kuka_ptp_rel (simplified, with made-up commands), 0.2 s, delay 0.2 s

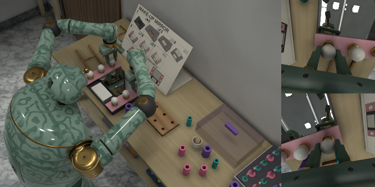R joints 119 -7 -98 64 136 -105 13, 563 86 75, 0 0 -100, 100 -1 0, 34. L joints 118 58 -94 104 133 -113 -8, 544 307 77, 0 0 -100, -100 1 0, 34. Torso joints 148. Base. Camera -25 -842 1438, 34 51 -79, 84 -55 0

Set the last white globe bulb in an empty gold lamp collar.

R: PTP_REL {A1 2.89, A2 -0.88, A3 -4.48, A4 -0.10, A5 3.67, A6 3.73, A7 22.86}
R: GRIP(30.8)
L: PTP_REL {A1 -3.91, A2 -0.13, A3 5.10, A4 -0.18, A5 0.32, A6 -3.18, A7 -24.17}
L: GRIP(30.7)
